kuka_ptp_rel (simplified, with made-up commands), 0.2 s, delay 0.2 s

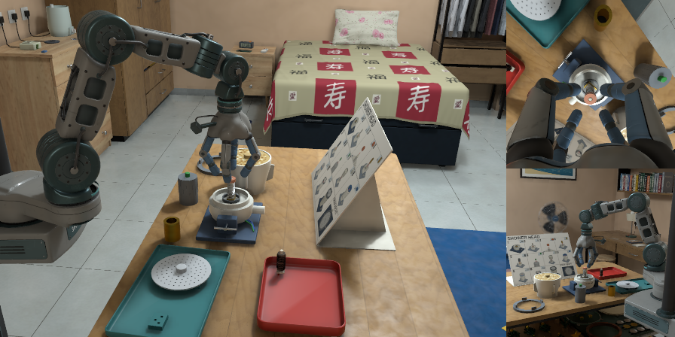R joints 28 -55 16 100 0 65 -54, 544 96 155, 0 0 -100, 16 99 0, 53, tips 0 -36 157, 35 0 157, 0 36 157, -36 0 157. Torso joints 591. Base. Camera 554 -1037 675, 4 91 -41, 100 -4 1

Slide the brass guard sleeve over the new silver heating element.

PTP_REL {A1 3.19, A2 -4.23, A3 -6.16, A4 7.53, A5 0.16, A6 -1.48, A7 -3.43}
GRIP(55.4)
